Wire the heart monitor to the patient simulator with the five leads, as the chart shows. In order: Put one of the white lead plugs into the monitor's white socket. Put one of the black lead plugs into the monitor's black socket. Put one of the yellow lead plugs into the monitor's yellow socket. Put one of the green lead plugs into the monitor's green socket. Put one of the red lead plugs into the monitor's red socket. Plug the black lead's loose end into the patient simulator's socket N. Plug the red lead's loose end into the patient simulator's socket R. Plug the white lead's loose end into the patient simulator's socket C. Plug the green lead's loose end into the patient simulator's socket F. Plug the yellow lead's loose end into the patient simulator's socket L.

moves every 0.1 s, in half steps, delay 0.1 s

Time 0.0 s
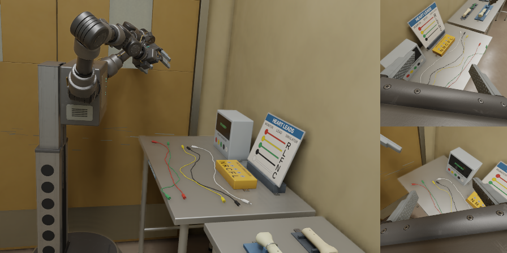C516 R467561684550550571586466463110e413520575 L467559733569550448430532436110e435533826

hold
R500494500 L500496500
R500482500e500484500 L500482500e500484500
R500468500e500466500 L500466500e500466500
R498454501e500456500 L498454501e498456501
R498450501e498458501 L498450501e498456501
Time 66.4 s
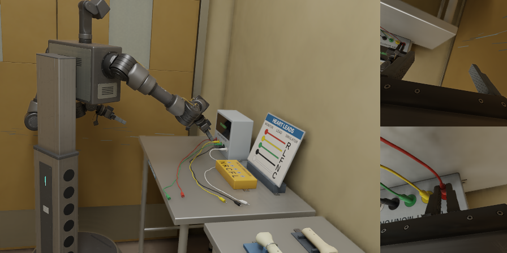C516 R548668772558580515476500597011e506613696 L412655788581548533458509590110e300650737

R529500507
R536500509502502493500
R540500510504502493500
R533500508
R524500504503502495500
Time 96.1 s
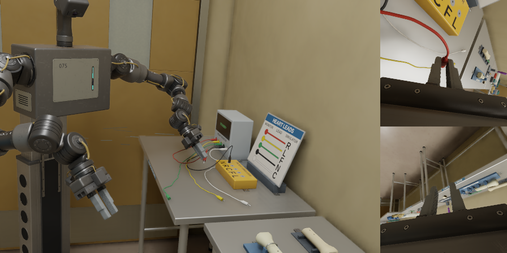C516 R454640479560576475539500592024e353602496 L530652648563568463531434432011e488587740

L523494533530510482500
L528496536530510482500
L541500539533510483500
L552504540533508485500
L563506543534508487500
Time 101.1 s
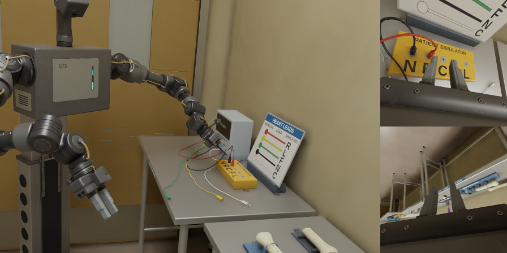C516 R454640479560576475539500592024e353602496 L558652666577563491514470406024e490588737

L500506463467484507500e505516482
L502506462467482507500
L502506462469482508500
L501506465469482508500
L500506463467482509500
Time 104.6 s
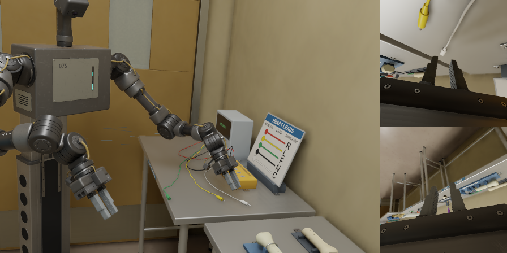C516 R454640479560576475539500592024e353602496 L561668601549574455568500573024e485628682

hold
hold
L505506495
L510514489500502500500
L518524483500504500500
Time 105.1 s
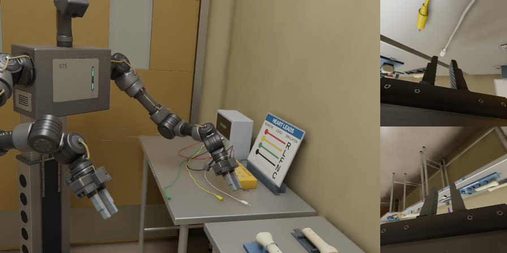C516 R454640479560576475539500592024e353603496 L562669600549574454568500573024e486627681

L525534477500506500500
L528538474500506500500
L527538476500506500500
L520528482
L513516488500502500500
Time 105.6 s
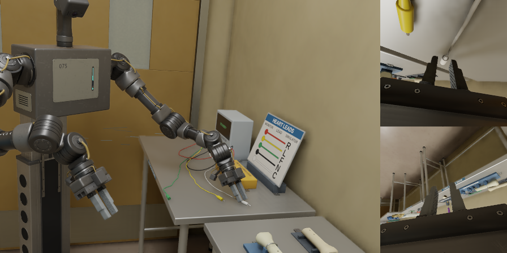C516 R454640479560576475539500592024e353603496 L569678594546574452572500569024e489624673

L507506494500502500500
L502502499
hold
L500502500500500500476
hold
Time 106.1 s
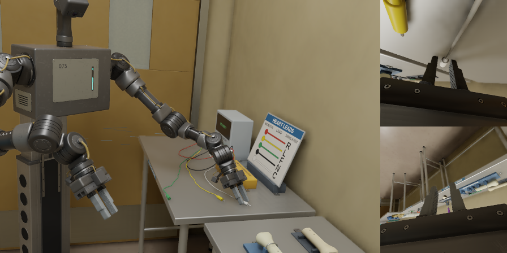C516 R454640479560576475539500592024e353603496 L570679593546574451573500569024e490622670

hold
hold
hold
hold
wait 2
L497492503
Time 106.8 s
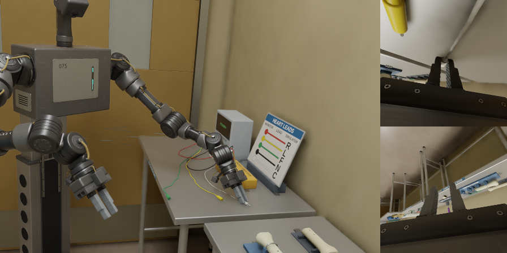C516 R454640479560576475539500592024e353603496 L570679593546574451573500569012e490622670

L493478506501502498500
L485458514508508492500
L472446520515516486500
L460438527518520481500
L448440531520522480500
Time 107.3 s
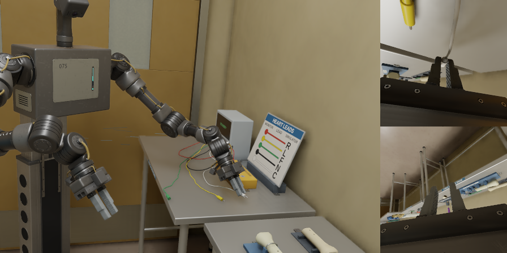C516 R454640479560576475539500592024e353603496 L565670597548574453577489562012e490624677

L442442532521522478500
L440448533523522477500
L446464531523522479500
L453480527524522481500
L459490525526522481500
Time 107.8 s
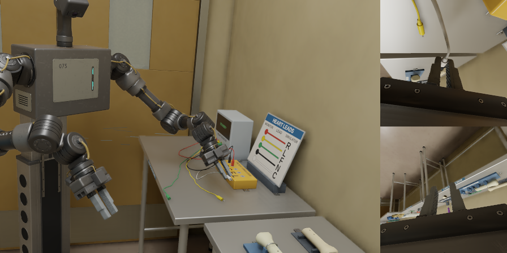C516 R454640479560576475539500592024e353603496 L551656606555572458583462541012e489624692

L461494525526522481500
L466496526526522483500
L470496527526522483500
L470496527526522483500
L472496528526522483500
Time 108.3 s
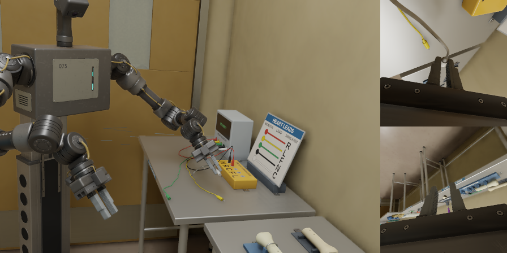C516 R454640479560576475539500592024e353603496 L541655613559572464579440512012e489622700

L476496527527522484500
L481496528529520484500
L483494529529520484500e509480512
L486496531529520486500e512482513
L488496532529520486500
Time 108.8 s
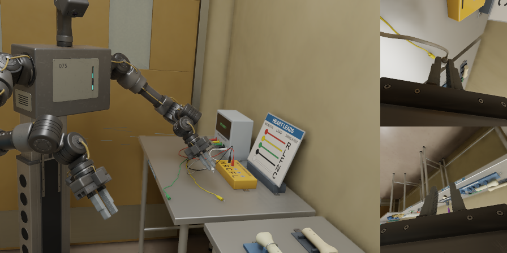C516 R454640479560576475539500592024e353602496 L535653620564571470568430480012e490618705

L492496531529520486500
L494494533530520488500e516480504
L497496534530520488500e524464506
L501496535530520488500e529450507
L503496534530520490500e530448504
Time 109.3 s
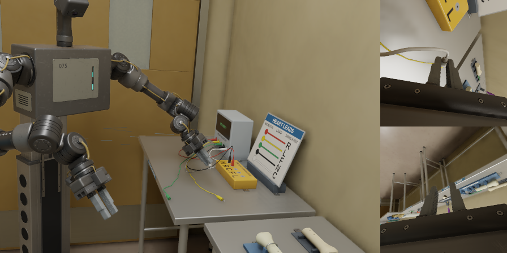C516 R454640479560576475539500592024e353602496 L533652629568570477552432448012e494611708

L505496536533520491500e530448504
L508496537533520491500e524450506
L512496538531520492500e516454512
L519498540531520492500e506466521
L532502543531518494500e499474535
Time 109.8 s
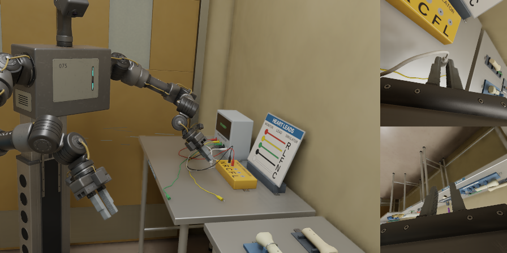C516 R454640479560576475539500592024e353603496 L536651639571569484533448422012e501598710

L546504548533520493500
L559506550531520494500
L568508552531520494500
L574506553531520494500
L576506550532520496500
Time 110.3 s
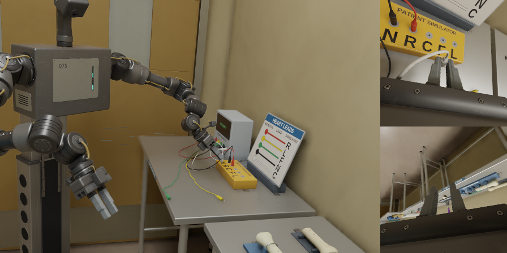C516 R454640479560576475539500592024e353602496 L551653653573568493515474405012e499590721

L570508543532520496500
L561508535530518496500
L546506523520512497500
L528504513512508499500
hold
